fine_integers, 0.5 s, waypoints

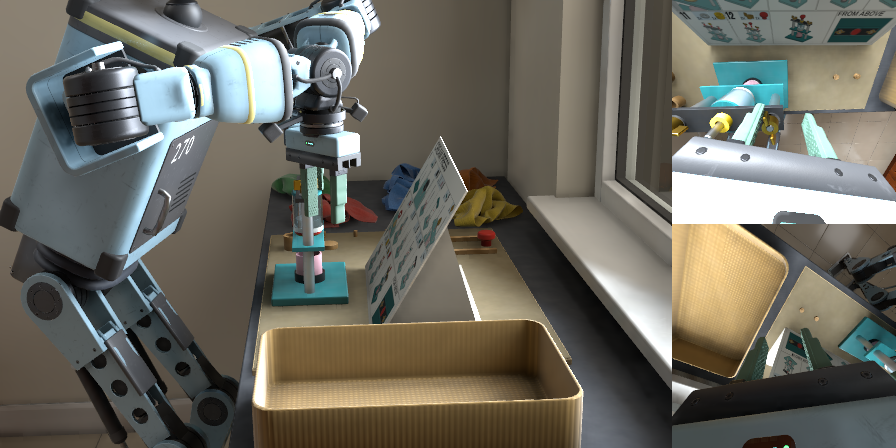R 447 -349 264, 0 0 -100, -84 55 0, 47. L 363 -87 231, 0 0 -100, -2 -100 0, 54. Base. Camera 784 -1714 654, -22 93 -28, 98 22 -3
44734,-34927,26356,-14947,27619,71,4670,36280,-8722,23110,-31411,242,22,5389,0,0,0

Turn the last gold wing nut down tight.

44731,-34938,26352,-14949,27618,74,4669,35228,-12162,23057,-31406,246,24,5379,7,-15,-1
